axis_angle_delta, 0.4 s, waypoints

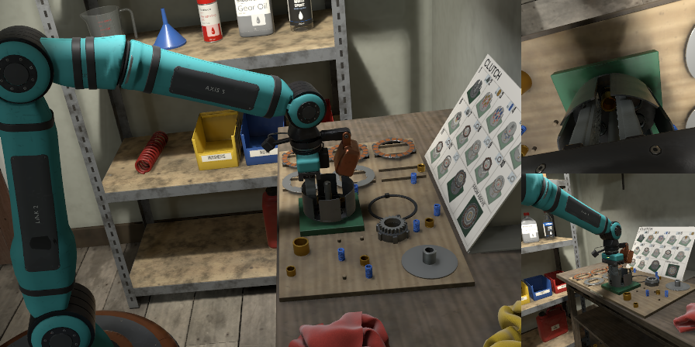R 664 9 70, -1 0 -100, 23 97 0, 18. Camera 402 -1146 793, 12 87 -48, 97 -20 -13

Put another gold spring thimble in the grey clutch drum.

position: 0.0 -0.1 -1.1; rotation: 0.57 -0.82 0.06 0.1; gripper: 1.4
